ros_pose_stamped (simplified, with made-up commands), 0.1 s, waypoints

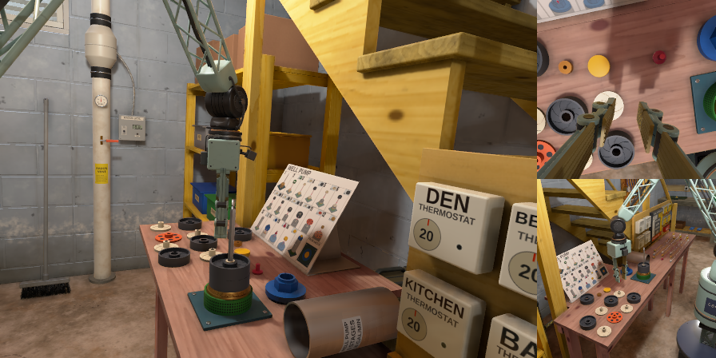R 405 -550 106, -2 0 -100, -95 31 2, 39. Camera -472 -287 386, 90 -41 -15, -40 -91 7
pose: {position: {x: 0.4046, y: -0.5503, z: 0.1055}, orientation: {x: 0.589, y: -0.808, z: -0.007, w: 0.008}}
gripper: {position: 0.0394}

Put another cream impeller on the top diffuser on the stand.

pose: {position: {x: 0.4262, y: -0.5518, z: 0.0928}, orientation: {x: 0.610, y: -0.792, z: 0.000, w: 0.001}}
